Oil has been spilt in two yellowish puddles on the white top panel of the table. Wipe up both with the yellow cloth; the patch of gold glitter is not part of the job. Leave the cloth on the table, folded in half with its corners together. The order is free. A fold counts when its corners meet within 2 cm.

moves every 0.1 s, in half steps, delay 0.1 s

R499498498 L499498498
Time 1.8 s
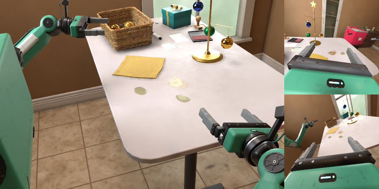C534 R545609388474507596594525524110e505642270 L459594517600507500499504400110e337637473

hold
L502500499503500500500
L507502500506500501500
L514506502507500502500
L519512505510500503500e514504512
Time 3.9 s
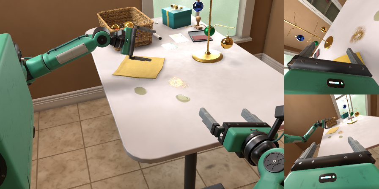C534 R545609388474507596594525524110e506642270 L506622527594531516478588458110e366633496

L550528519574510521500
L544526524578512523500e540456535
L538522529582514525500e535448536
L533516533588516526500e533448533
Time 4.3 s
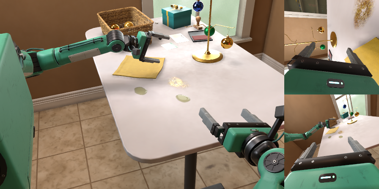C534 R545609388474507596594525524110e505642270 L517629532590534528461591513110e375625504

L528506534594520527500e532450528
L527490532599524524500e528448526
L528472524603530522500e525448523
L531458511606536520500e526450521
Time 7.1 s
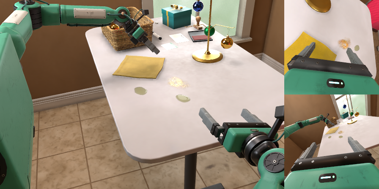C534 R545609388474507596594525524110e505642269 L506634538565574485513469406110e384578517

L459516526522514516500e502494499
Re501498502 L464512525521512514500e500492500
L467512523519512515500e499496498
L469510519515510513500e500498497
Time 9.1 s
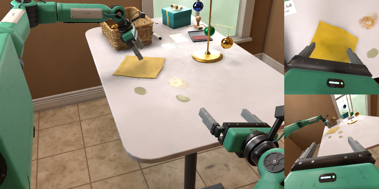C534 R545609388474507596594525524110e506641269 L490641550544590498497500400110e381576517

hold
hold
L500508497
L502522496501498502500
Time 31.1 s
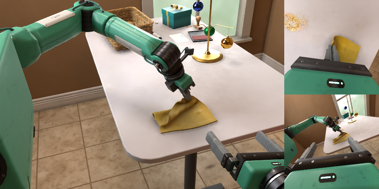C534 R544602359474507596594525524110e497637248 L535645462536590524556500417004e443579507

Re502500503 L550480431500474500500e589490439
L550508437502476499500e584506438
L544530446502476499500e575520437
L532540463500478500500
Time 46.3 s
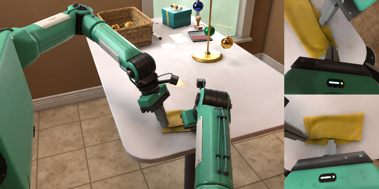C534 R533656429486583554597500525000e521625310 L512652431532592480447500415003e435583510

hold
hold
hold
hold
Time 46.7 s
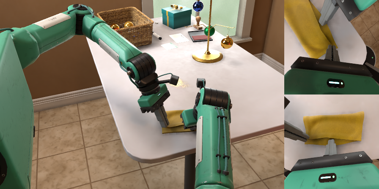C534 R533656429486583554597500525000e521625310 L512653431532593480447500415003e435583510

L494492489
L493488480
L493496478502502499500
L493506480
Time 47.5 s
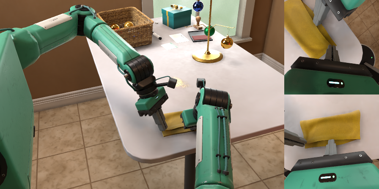C534 R533656429486583554597500525000e521625310 L510652427532592480447500415003e437584509

R495488491504496502500 L500494497499500498500
R489480486510490503500 L500488500496500495500
R482482486514486505500 L500486500498500494500
R474490489518484507500 L499486498498500494500
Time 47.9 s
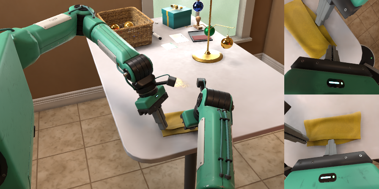C534 R532653427482580557595500530000e521626308 L511651427534591478447500415003e436584510

R469496489520482510500 L499486498496500495500
R465496487523482510500 L500488500496500495500
R465496487522482509500 L500488500498500494500
R469498489518484507500 L502488499498500494500
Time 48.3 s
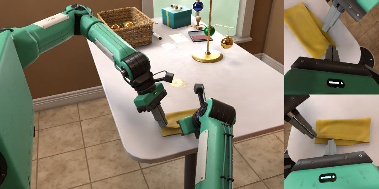C534 R525652425469570565591501542000e518632302 L511649427538590476447500415003e433584511

R474498489513488507500 L500488500496500495500
R481498492509492505500 L499488498496500495500
R489498496507494502500 L499492498
R496498498503498500500
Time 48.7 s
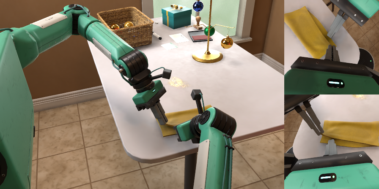C534 R520652424461562568587500550000e514637299 L511647427541588474447500415003e430584512

hold
hold
hold
hold
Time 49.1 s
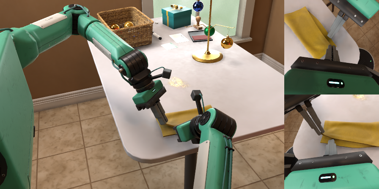C534 R520652424461562568587500550000e514637299 L511647427541587474447500415003e430584512

R500498497
L499498496
hold
hold
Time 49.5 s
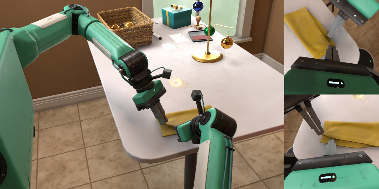C534 R520652424461562568587500550000e514637299 L511647427541587474447500415003e430584512

hold
hold
R497500500
R497502502
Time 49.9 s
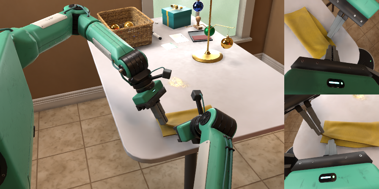C534 R521652424461562568587500550000e514637299 L511647427541587474447500415003e430584512

R495504506
R495504506
R495504506
R495504506
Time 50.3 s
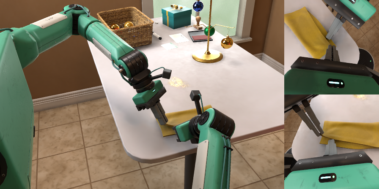C534 R520654425461562568587500550000e514638300 L511647427541587474447500415003e430584512

R496504505
R498506501
R499506498
R500506497
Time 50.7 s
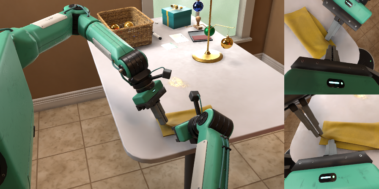C534 R519655426461562568587500550000e513638302 L511647427541587474447500415003e430584512

R500508497
R499498498
hold
hold
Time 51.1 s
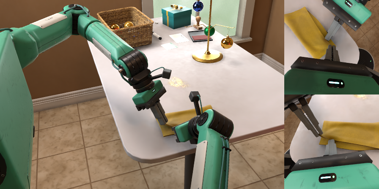C534 R519655426461561568587500550000e513638302 L511647427541587474447500415003e430584512

hold
hold
hold
R498500504
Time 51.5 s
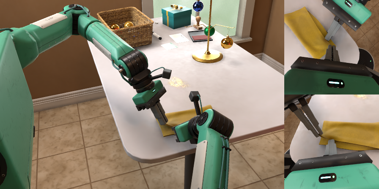C534 R519655426461562568587500550000e513638302 L511647427541587474447500415003e430584512

R495500509
R494498512
R496498511
R496500505
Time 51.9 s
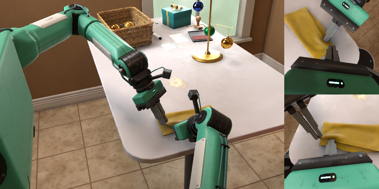C534 R519655428461562568587500550000e513638303 L511647427541587474447500415003e430584512

hold
hold
L499498488
L500500480
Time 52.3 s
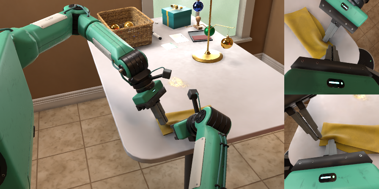C534 R519655429461562568587500550000e513638304 L511647427541587474447500415003e430584512

L500506480501500502500
L501512484502500503500
L500516490502500503500
L498516494502500503500
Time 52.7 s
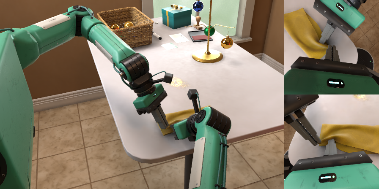C534 R519655429461562568587500550000e513638304 L511649423540588475447500415003e434585510

L496510495
hold
hold
hold
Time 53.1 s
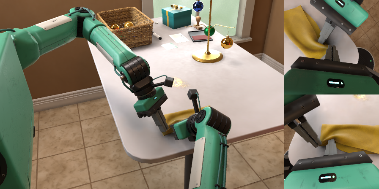C534 R519655429461562568587500550000e513638304 L511651423539589476447500415003e436586509

R499498498 L500502500501500504500
R499496496 L498508501502500506500
R501492492 L498508501
R505488484 L498506501502500503506
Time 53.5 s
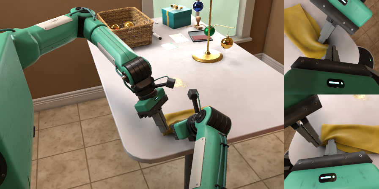C534 R519655429461562568587500550000e513638304 L511652423536590477447500415003e437586509

R511484474 L499502498
R518480464500500500510 L496498495501500502515
R526472455500506500500 L495494494
R528468448500512500530 L494492495500500500508
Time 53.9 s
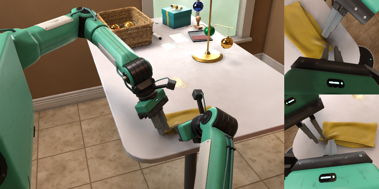C534 R522651423461562568587500549009e514637300 L511653423535591477447499415018e437586509

R529468445501514502500 L492486496
R528468448501512502520 L490478500500500500514
R526470452500512500500 L490468507
R521472459500514500510 L490462513502500499514
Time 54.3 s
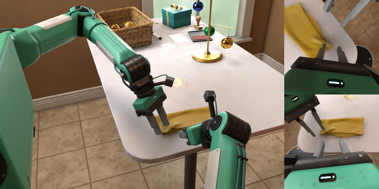C534 R529645412468561572591500540050e515636289 L509649423535591477447499415040e436585509

R515480471500510500500 L492460519e479474511
R510488480500506500500e503490480 L493464520500500500500
R504494489 L497478512
hold
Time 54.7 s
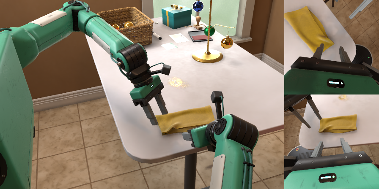C534 R532641406473562574594500534060e515634282 L508641427535591477447500415054e432580511

L499498498
L499498498
R499494496500500500515 L497494500500500500517
R503478480496502498500 L489474509500494500500
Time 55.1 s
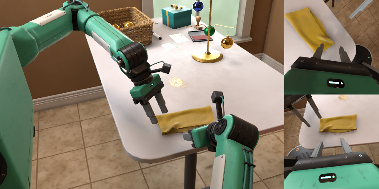C534 R532641406473561574594500534060e515633282 L508641428535591477447500415054e431580512

R506458462492504496536 L479452519500488497540
R508442448491504495500 L471434525500484497524
R510436444489504496514 L469426529499482498518
R510444447489504496500 L472432526500484500500
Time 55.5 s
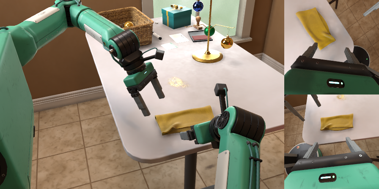C534 R534632397477566571595499532107e517628277 L503630432539590480455500411105e425576514

R510454457490504497500 L479446521500488500500
R506472475 L489470511500492500500
L494490502
R499500498500500500500 L499498498
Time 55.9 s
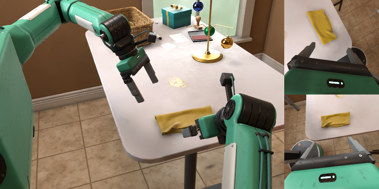C534 R536624390479570568596500529110e520621272 L499621436540590483462500407110e417573515

hold
R496498498 L499498498
hold
hold
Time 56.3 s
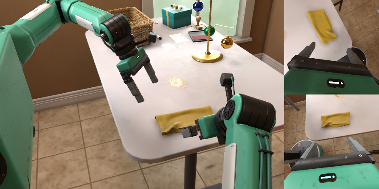C534 R536624390479570568596500529110e520621272 L499621436540590483462500407110e417573515

hold
hold
hold
hold
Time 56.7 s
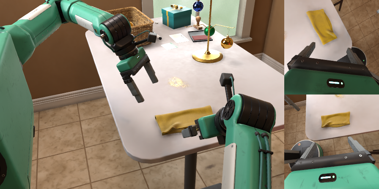C534 R536624390479570568596500529110e520621272 L499621436540590483462500407110e417573515

hold
hold
hold
hold
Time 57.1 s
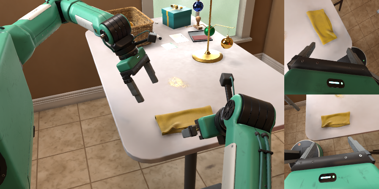C534 R536624390479570568596500529110e520621272 L499621436540590483462500407110e417573515

done
